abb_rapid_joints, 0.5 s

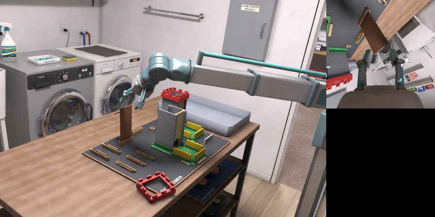R joints 46 96 200 203 -34 -74 -83, 617 -757 196, -14 -62 -77, 67 -63 39, 47. Torso joints 643. Base. Camera 1447 -46 609, -77 -52 -36, -59 80 10
MoveAbsJ [45.8,95.8,200.1,202.7,-33.8,-74.5,-82.7], vmax, fine, tool0;
g_MoveTo 47.5;
Set_torso [643.4];
Set_base [0.0,0.0,0.0];

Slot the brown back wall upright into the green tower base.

MoveAbsJ [50.0,98.6,262.9,265.4,-15.5,-102.9,-61.2], vmax, fine, tool0;
g_MoveTo 38.0;
Set_base [-0.1,0.0,0.0];
